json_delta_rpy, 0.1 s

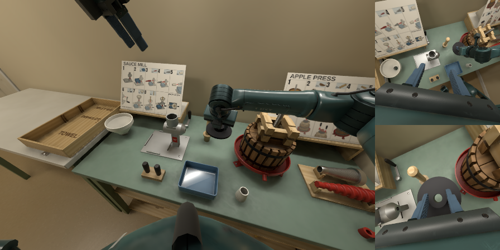R 532 -140 217, 45 -22 -87, -42 -91 1, 41. L 503 136 522, 35 -35 -87, -71 -70 0, 60. Base. Head 0 40. Camera 115 0 565, 77 0 -64, 0 -100 0

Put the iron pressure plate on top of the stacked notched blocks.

{"right": {"position": {"x": -1.3, "y": -13.8, "z": 19.0}, "rotation": {"roll": 0.0, "pitch": 0.1, "yaw": 0.0}, "grip": 0.29}}
